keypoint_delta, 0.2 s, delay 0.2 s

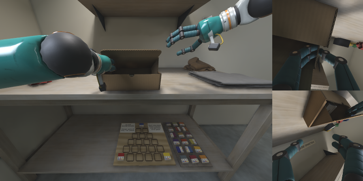R 168 -13 433, -69 45 56, -72 -42 -55, 79, tips 0 -49 146, 12 48 147, -12 48 147. L -129 66 398, -6 24 97, -98 18 -10, 0, tips 0 8 145, 12 -6 146, -12 -9 146. Base. Camera 963, 0 39 92, 100 0 0

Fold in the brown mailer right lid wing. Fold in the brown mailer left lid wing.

R459493596460537431485495425t500500500i500501500m500500500 L501492502498508497498508497t500487494i500506497m500512495 B500500500
